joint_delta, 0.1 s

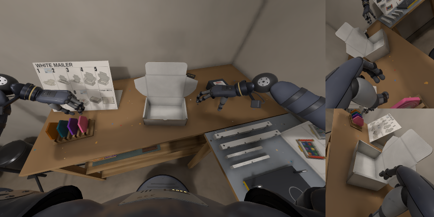R joints 62 71 -66 107 114 -52 -47, 489 -234 158, 8 19 -98, 35 92 21, 96, tips 15 -12 123, 24 106 124, 6 107 125, -10 41 66, -22 39 60. L joints 13 63 9 92 109 -98 -69, 426 415 170, 4 -17 -99, -20 96 -17, 27, tips 15 -26 124, 24 -67 125, 6 -68 125, -10 -40 66, -22 -39 60. Torso joints 701. Base. Head 1 52. Camera 125 1 586, 62 1 -79, 1 -100 0

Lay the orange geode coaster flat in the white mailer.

R501500500501500500501500t500501500i500500500m500499500r500500500l500500500 L433554555418529476418496t501496499i499503499m500504499r500500499l501500499 B500500500
